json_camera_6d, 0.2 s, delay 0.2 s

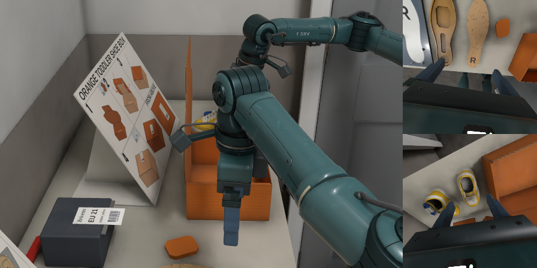R 95 -61 1229, -19 85 48, -17 46 -87, 73. L 52 123 768, 0 88 48, 15 -47 87, 110. Base. Camera 655, 0 -88 -48
{"right": {"position": [0.095, -0.061, 1.229], "rotation": [0.967, 0.247, -0.065, -0.175, 0.456, -0.872], "gripper": 0.073}, "left": {"position": [0.052, 0.123, 0.768], "rotation": [-0.989, -0.076, 0.130, 0.150, -0.470, 0.870], "gripper": 0.110}, "base": [0.000, 0.000, 0.000]}

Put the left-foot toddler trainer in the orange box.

{"right": {"position": [0.085, -0.022, 1.252], "rotation": [0.964, 0.255, -0.080, -0.192, 0.455, -0.870], "gripper": 0.073}, "left": {"position": [0.052, 0.123, 0.768], "rotation": [-0.989, -0.075, 0.130, 0.150, -0.471, 0.869], "gripper": 0.110}, "base": [0.000, 0.000, 0.000]}
